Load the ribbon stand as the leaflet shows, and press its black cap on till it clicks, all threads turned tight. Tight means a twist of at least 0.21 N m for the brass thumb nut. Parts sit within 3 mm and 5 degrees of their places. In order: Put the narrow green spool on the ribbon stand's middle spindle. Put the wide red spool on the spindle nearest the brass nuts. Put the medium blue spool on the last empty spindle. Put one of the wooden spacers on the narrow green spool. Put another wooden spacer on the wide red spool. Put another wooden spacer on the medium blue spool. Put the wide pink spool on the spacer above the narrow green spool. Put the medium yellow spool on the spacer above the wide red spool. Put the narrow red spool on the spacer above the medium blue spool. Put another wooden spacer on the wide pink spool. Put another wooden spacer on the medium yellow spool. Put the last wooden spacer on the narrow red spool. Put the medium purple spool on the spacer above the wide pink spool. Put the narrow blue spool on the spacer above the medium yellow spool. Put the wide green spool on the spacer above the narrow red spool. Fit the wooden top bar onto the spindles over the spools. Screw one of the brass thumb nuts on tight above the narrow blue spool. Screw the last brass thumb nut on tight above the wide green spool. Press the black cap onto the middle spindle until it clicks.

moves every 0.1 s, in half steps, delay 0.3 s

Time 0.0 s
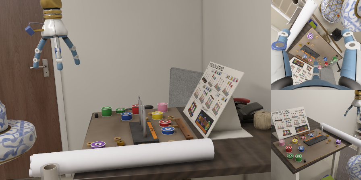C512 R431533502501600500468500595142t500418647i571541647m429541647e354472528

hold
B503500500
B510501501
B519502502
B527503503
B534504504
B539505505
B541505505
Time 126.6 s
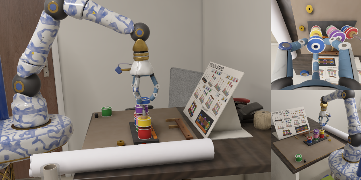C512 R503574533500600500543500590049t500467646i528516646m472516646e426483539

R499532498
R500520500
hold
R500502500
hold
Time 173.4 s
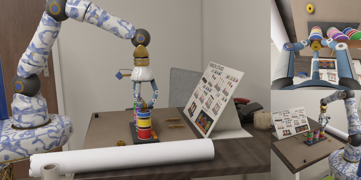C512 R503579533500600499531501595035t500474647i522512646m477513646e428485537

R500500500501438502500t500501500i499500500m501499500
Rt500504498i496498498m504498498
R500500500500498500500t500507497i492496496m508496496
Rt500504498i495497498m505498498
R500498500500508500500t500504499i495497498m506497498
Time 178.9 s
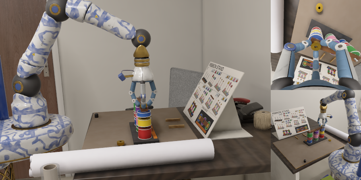C512 R503579533500600499497501600029t500478646i520511646m480511646e428485536

R500500500500508500500t500503499i497498499m503499499
R500498500500544500500t500503499i496497499m504498499
R500500500500582497500t500504499i495497498m504497498
R500500500500598497500t500505498i493498497m505495497
R500500500500602500500i492498497m505495497
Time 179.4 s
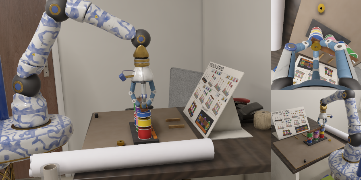C512 R503579533499600499508501600026t500479646i519510646m482511646e428485536

R500500500500602500500t500506498i492497497m507494497
R500498500499602498500i491497497
R500498500499602498500e500500510
R500500500499602498500
R500500500499602498500
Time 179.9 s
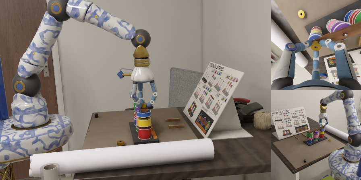C512 R503580533500600499581501559025t500480646i518510646m482511646e428485540

R500500500499602498500
R500500500499602498500
R500500500499594498500
R499500498500558500500
R499500498500520500500
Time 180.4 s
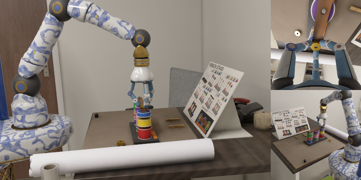C512 R503580533500600499590500456025t500480646i518510646m482510646e429485545

hold
hold
R500500500500526500500t500512494i483493491m514489491
R500500500499556498500t500521489i473487483m524484483
R499500498499564498500t500524486i470485479m528482479
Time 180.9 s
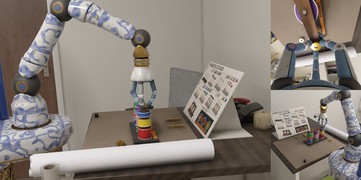C512 R503580533500600499576500435025t500480646i518510646m482510646e429485546

R499498498500562500500
R499498498500554500500
R499498498499546498500t500523487
R499498498499542498500
R499498498500542500500
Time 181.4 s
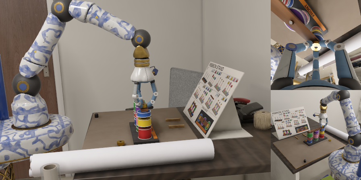C512 R503580533499600500535500406022t500481645i517509645m483510645e429485548

R499498498500542500500
R499498498500540500500
R499498498499540498500
R500498500499542498500i469487479m526480480
R500498500500542500500
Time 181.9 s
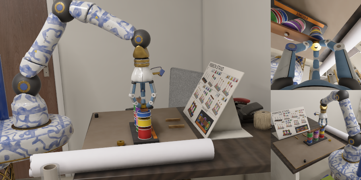C512 R503580533500600500495500400022t500481645i518508645m484511645e430485550

R500498497500542500500
R500498497498542501500i468489479m524479481
R500498497498540501500
R500498497499530498500i466491479m523477481
R500498497499520498500
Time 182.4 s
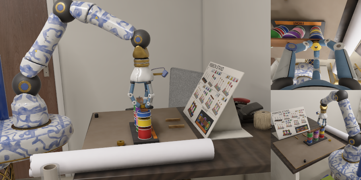C512 R503580533500600500456500410022t500481645i519507645m485512645e430485552

R500498497500516500500i466492478m522475480
R500500500500496500500
Ri465493478m521474480
hold
R499500498500502500500
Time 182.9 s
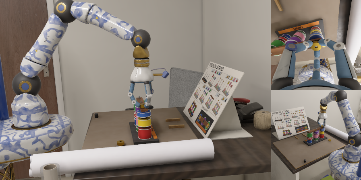C512 R503580533500600499439499421023t500481645i519506645m486512645e430486554

hold
Rt500517492i474494486m517481487
Rt500505498i492499497m505494497
Rt500499500i500501500m499500500
Rt500499500i501501500m499501500
Rt500499500i501502500m498500500
R500500500t500499500i501502500m498501500
Rt500497499i503503500m496501500
Rt500497499i502502500
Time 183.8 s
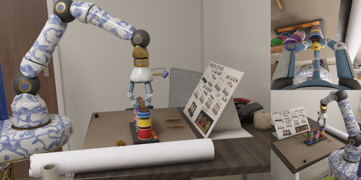C512 R503580533500600499442499419027t500478646i521507646m484513645e430486554

Rm498501500
Rt500498500i501502500m497500500
R500496500t500498501i501503501m497500501
R500488500t500498501m497500501
R497480500500494500500t500498501i501502501m497500501
R484474495500478500500
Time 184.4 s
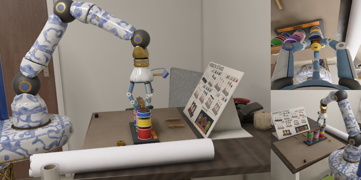C512 R503580533500600499442499419035t500474645i524511646m479514645e430486554

R465468486500462500500t500497501i502502500m497501501
R443458477500446500500
R431450471501436502500t500498500m498501500
R430448472501432502500
R434458474501432502500
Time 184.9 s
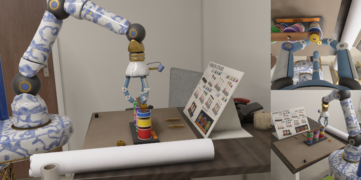C512 R497573531501600499461499408041t500471647i525514647m476514647e425482552

R446486480500432503500
R464520484500432503500
R482556493501432502500
R493584498501432502500
R497596500500432500500
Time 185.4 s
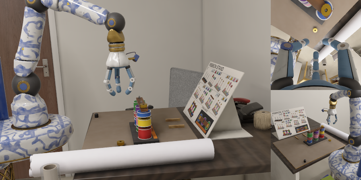C512 R480564524501600500525499403044t500470646i526515647m474515646e406475547

R500598500500432500500
R500596500500434500500
R500590500502438499500
R499576498502456499500
R499560498500474500500
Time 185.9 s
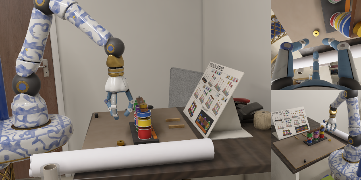C512 R479591523500600500582500443044t500470646i526515647m474515646e418479545

R500540500500488500500
R501522502
R498510501
hold
hold
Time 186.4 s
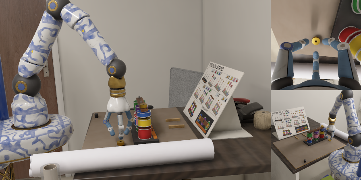C512 R479606523500600501593501464044t500470646i526515647m474515646e426483543

R500502500
R500514500500498500500
R500528500t500502500i497499500m502499500
R500532500499498498500t500505500i496498500m504498500
R500528500t500507500i494497500m506496500
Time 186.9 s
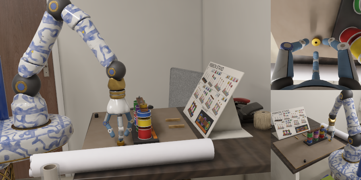C512 R479607523500600501593500464044t500470646i526515647m474515646e427484543

R500516500t500511500i491495500m509494500
Rt500503499i495497498m504497498
Rt500501500i498499500m501500500
Rt500502499i498499499m502499499
Rt500506499i494497498m507497498
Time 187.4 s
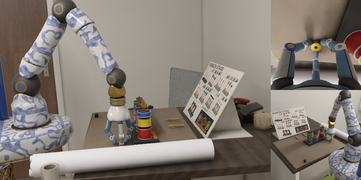C512 R479614523501600500594500465028t500479647i519511647m481511647e432487542

Rt500509497i489494496m511494496
Ri489494495
R500496500
R500484500m509494496
R501468502
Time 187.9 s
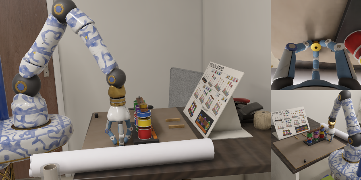C512 R479614523501600500594499465025t500480646i518510646m482511646e432487542

R503442508i491495496
R506420515
R510414527501496502500
R514418537501486502500
R520428547500466500500
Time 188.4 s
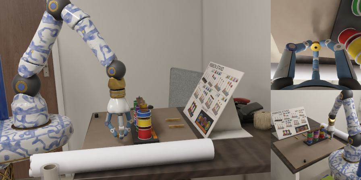C512 R479602525501600500594499466024t500480646i518510646m482510646e424482544

R523438555500446500500
R525450561500434500500
R529458566500430500500
R529464570500430500500
R529470573501430502500
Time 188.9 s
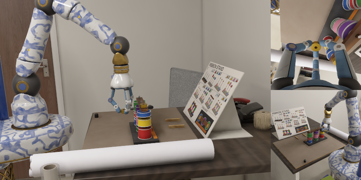C512 R484584537501600500600499497024t500480646i518510646m482510646e415478547

R530474575501428502500
R530478575500430500500
R529480573502432499500
R528486571502434499500
R524494559502450499500
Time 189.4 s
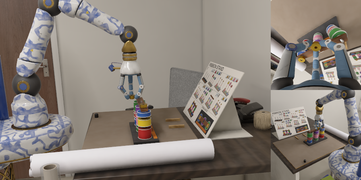C512 R492575557500600500579500561024t500480646i518510646m482510646e417479550

R520502547500470500500
R513510531500486500500
R506514515
R501508504
hold
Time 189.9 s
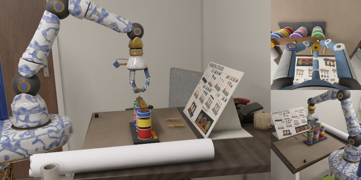C512 R498573574500600500543500590024t500480646i518510646m482510646e424482554

hold
hold
hold
R500508500500502497500
R502516499499502496500
R502518499
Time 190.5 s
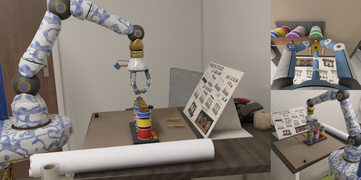C512 R499575575500600501543499590024t500480646i518510646m482510646e425483555

R500516500
R500510500
Rt500506498i492496497m508496497
Rm508495496
Ri493496497m508496497
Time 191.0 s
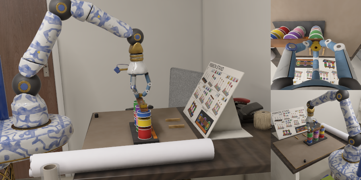C512 R499579575502600501544499590024t500480646i518510646m482510646e426483555

Rt500505498m507496497
hold
R500500500500506500500t500504499i495497498m505497498
R500500500500546500500t500501499i498499499m502499499
R500500500500588500500t500501500i499500500m500499500
R500500500502604499500t500501500i499500500m500499500
R500500500502606499500t500501500
R500500497502608499500
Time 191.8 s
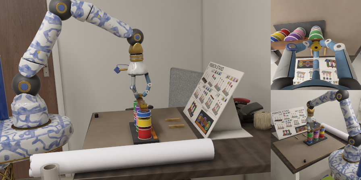C512 R499579575502600500557499582025t500480647i519510647m482511646e426483556

R502500499502608499500
R500500500502608499500i497500499
R500500500502608499500t500502499
R500500500502606499500i496500499
R502500499502606499500i496500499m501499499
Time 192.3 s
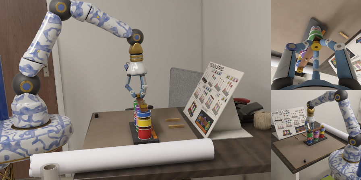C512 R499579575502600500600498495027t500479647i520510647m482511647e424483560

R502500499502608499500t500503499i495500499
R500500500502608499500
R499500498502608499500t500504499m502499500
R499500498503608500500i495500498
R500500497503608500500t500504498
